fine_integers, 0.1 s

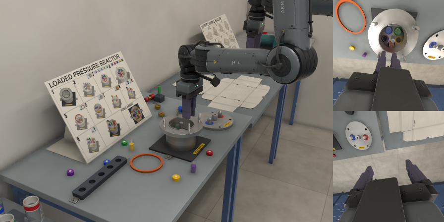R 201 -270 1100, 0 0 -100, 0 -100 0, 94. L 293 146 963, 0 1 -100, -12 -99 -1, 18. Base. Camera -163 1183 1510, 42 -80 -43, -88 -47 1
20074,-27046,110003,-31412,-1,-3,9400,29322,14597,96291,-31304,1892,-10,1777,0,0,0

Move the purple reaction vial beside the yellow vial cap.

20037,-27027,109991,-31415,3,0,9400,27094,17945,97391,-30564,7033,-24,3377,0,3,1
